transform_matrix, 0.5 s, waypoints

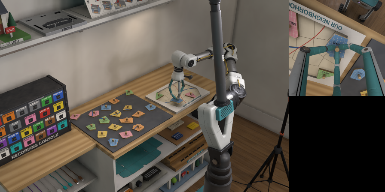R 460 -143 64, 0 0 -100, 12 99 0, 8, tips 0 -10 199, 10 6 199, -8 5 199. Base. Camera -781 1449 1332, 59 -61 -53, -72 -69 0
matrix: -0.993 0.120 0.003 0.460 0.120 0.993 0.003 -0.143 -0.003 0.003 -1.000 0.064; gripper: 0.008; thumb: 0.000 -0.010 0.199; index: 0.010 0.006 0.199; middle: -0.008 0.005 0.199
base: 0.000 0.000 0.000

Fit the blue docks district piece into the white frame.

matrix: -0.989 0.147 0.001 0.460 0.147 0.989 -0.002 -0.144 -0.001 -0.002 -1.000 0.058; gripper: 0.000; thumb: 0.000 -0.003 0.196; index: 0.000 0.000 0.195; middle: 0.000 -0.001 0.195
